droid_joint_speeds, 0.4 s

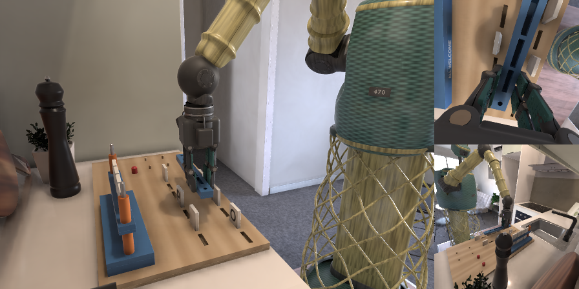R joints 132 -13 -14 101 32 -37 95, 764 -238 100, 1 0 -100, -85 53 0, 28. Torso joints 730. Base. Camera 1230 186 381, -74 -60 -30, -63 78 0

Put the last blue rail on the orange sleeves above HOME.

[0.01, -0.02, -0.15, -0.46, -0.13, -0.49, 0.13, 1.00, 0.000, 0.000, 0.000, 0.000]
